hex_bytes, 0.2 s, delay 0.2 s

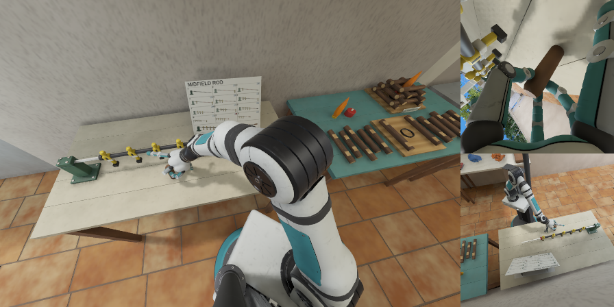R -286 653 339, -68 73 -1, 1 0 -100, 27, tips 0 -20 145, 108 -35 133, 13 18 145, -12 18 145, -109 -35 133. Base. Camera 1563, 0 84 55, 100 0 0

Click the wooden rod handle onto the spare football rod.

8647B561D800800800EC38008008007EE80381180080080080080080084581382F800800800
